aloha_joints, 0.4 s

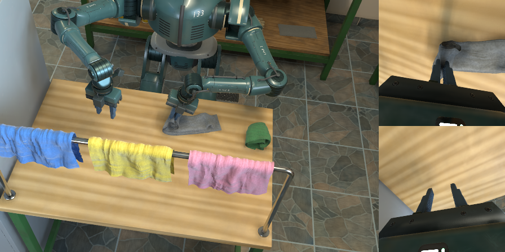R joints 107 36 -98 80 -77 94 -122, 532 -206 1004, 0 0 -100, 25 97 0, 43. L joints 77 31 -83 111 83 -77 75, 394 20 865, -1 -29 -96, 6 95 -29, 8. Torso joints 334. Base. Camera 1476 117 2210, -61 -2 -79, -12 99 7
[1.340, 0.537, -1.455, 1.934, 1.452, -1.348, 1.315, 0.07, 1.871, 0.634, -1.711, 1.395, -1.338, 1.648, -2.135, 0.39, 0.334, 0.000, 0.000, 0.000]

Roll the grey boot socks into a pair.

[1.224, 0.735, -1.383, 2.057, 1.414, -1.147, 1.371, 0.04, 1.871, 0.634, -1.711, 1.396, -1.338, 1.648, -2.135, 0.39, 0.334, 0.000, 0.000, 0.000]
